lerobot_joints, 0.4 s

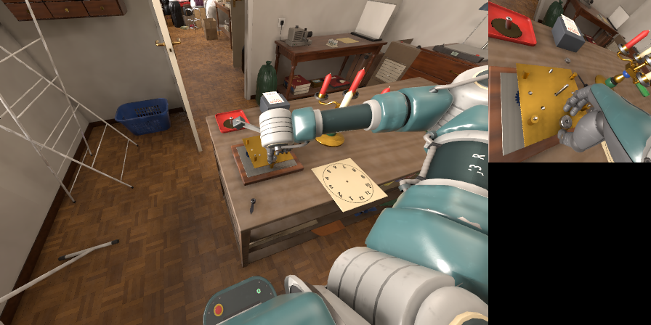R joints 120 63 -126 132 -120 90 -65, 449 -253 936, 0 0 -100, 70 -71 0, 32, tips 15 23 124, 24 70 125, 6 71 125, -10 40 66, -21 40 59. Torso joints 640. Base. Head -20 50. Camera 125 -30 1357, 60 -22 -77, -34 -94 0
{"j1.pos": 119.7, "j2.pos": 62.6, "j3.pos": -125.5, "j4.pos": 132.4, "j5.pos": -120.2, "j6.pos": 89.5, "j7.pos": -64.8, "grip.pos": 34, "thumb_x.pos": 15.0, "thumb_y.pos": 23.3, "thumb_z.pos": 124.1, "index_x.pos": 24.2, "index_y.pos": 70.3, "index_z.pos": 125.3, "middle_x.pos": 5.8, "middle_y.pos": 70.9, "middle_z.pos": 125.5, "ring_x.pos": -9.8, "ring_y.pos": 40.1, "ring_z.pos": 66.3, "little_x.pos": -21.1, "little_y.pos": 39.6, "little_z.pos": 59.1, "t1.pos": 639.7, "forward.pos": 0.0, "left.pos": 0.0, "turn_left.pos": 0.0, "pan.pos": -19.9, "tilt.pos": 50.1}

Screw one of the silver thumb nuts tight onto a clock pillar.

{"j1.pos": 120.7, "j2.pos": 79.5, "j3.pos": -125.1, "j4.pos": 134.0, "j5.pos": -124.2, "j6.pos": 65.5, "j7.pos": -112.0, "grip.pos": 34, "thumb_x.pos": 14.4, "thumb_y.pos": 23.1, "thumb_z.pos": 124.1, "index_x.pos": 24.1, "index_y.pos": 70.4, "index_z.pos": 125.3, "middle_x.pos": 5.7, "middle_y.pos": 71.0, "middle_z.pos": 125.4, "ring_x.pos": -9.9, "ring_y.pos": 40.1, "ring_z.pos": 65.7, "little_x.pos": -20.8, "little_y.pos": 39.6, "little_z.pos": 59.2, "t1.pos": 639.1, "forward.pos": -0.1, "left.pos": 0.0, "turn_left.pos": 0.0, "pan.pos": -19.9, "tilt.pos": 50.0}
